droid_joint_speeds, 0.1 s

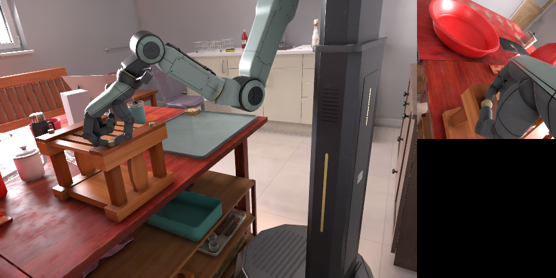R joints -76 22 105 -12 -90 16, 253 584 206, 1 1 -100, 57 82 2, 4, tips 22 39 128, 24 71 130, 8 52 81, -13 49 72. Torso joints 651. Base. Camera -409 901 469, 66 -66 -36, -73 -68 -9

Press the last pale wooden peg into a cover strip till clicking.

[0.01, 0.01, 0.01, 0.01, -0.02, -0.01, 1.00, 0.000, 0.000, 0.000, 0.000, 0.000, 0.000, 0.000, 0.010, -0.011, 0.000, 0.000, 0.000, 0.000, 0.000, 0.000, 0.00]
